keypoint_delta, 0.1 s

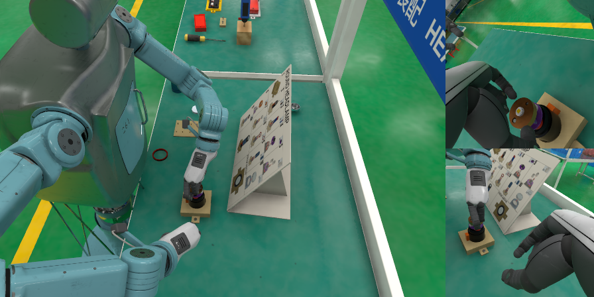R -97 722 367, -25 88 41, 85 0 53, 12, tips 16 28 124, 15 66 125, 6 43 74. L -67 817 572, 0 100 0, 34 0 94, 30, tips 16 -16 107, 16 -78 107, 6 -43 67. Base. Camera 904, 1 75 67, 100 -1 0

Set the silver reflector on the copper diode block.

R500500500504500502496500498t500500500i500500500m500501500 L500486500502500504498500496t500500500i500500500m500500506
